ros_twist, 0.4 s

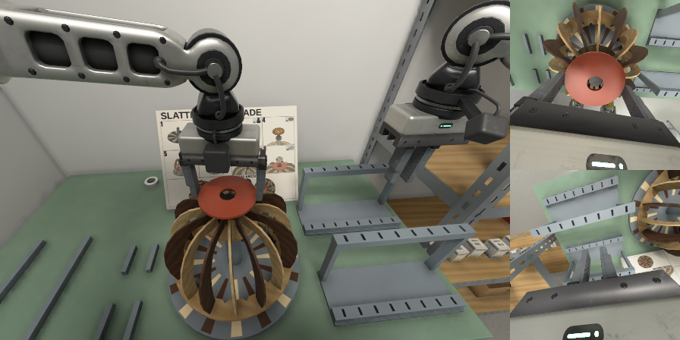R 420 -240 273, 1 0 -100, -13 99 0, 20. L 392 64 247, 0 0 -100, -2 -100 0, 104. Base. Head 2 38. Camera 126 4 507, 78 3 -62, 4 -100 0

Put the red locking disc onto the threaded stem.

right_twist: {linear: {x: 0.000, y: 0.000, z: 0.000}, angular: {x: 0.00, y: 0.00, z: 0.00}}
right_gripper: {position: 0.020}
left_twist: {linear: {x: 0.002, y: 0.000, z: -0.020}, angular: {x: 0.00, y: 0.00, z: 0.00}}
left_gripper: {position: 0.094}
cmd_vel: {linear: {x: 0.000, y: 0.000}, angular: {z: 0.000}}
head: {pan: 0.00, tilt: 0.00}
